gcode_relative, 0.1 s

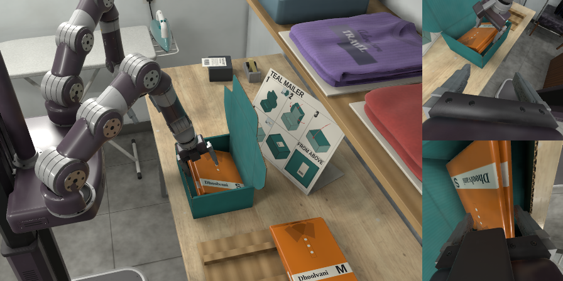R 473 34 98, 33 -2 -95, -95 0 -33, 94. L 321 247 197, 36 -71 -61, -90 -43 -3, 94. Base. Camera 233 -1045 1186, 18 73 -66, 97 -24 0

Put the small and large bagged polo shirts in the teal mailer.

T1 G91 G1 X-3.9 Y-1.7 Z13.7 A-0.1 B-0.7 C-0.1 S94.0
